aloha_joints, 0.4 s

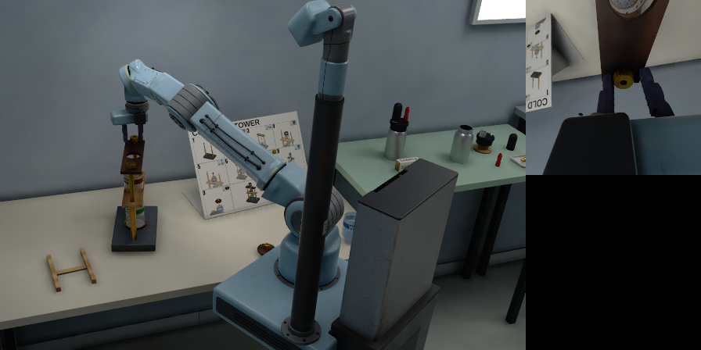R joints -11 63 -42 47 8 95 161, 747 -44 296, 0 -1 -100, 48 88 -1, 34. Torso joints 567. Base. Camera -628 1089 1159, 54 -69 -49, -76 -64 6
[-0.185, 1.104, -0.734, 0.822, 0.138, 1.664, 2.807, 0.47, 0.567, 0.000, 0.000, 0.000]

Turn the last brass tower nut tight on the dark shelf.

[-0.120, 1.106, -0.589, 0.741, 0.005, 1.676, 2.246, 0.47, 0.567, 0.000, 0.000, 0.000]
